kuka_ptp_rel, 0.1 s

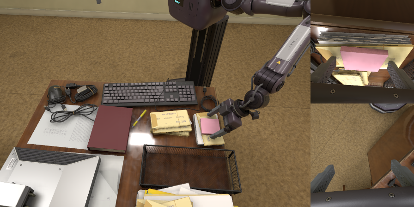R joints -16 140 28 104 -79 47 129, 442 -319 310, 0 0 -100, 0 100 0, 110. L joints 30 106 -63 105 -25 28 59, 409 456 42, 42 -42 -81, 70 71 0, 100. Torso joints 632. Camera 932 691 790, -43 -48 -76, -75 66 1

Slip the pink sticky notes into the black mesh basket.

L: PTP_REL {A1 -0.04, A2 -0.15, A3 0.08, A4 -0.21, A5 -0.13, A6 0.11, A7 -0.05}
L: GRIP(71.0)
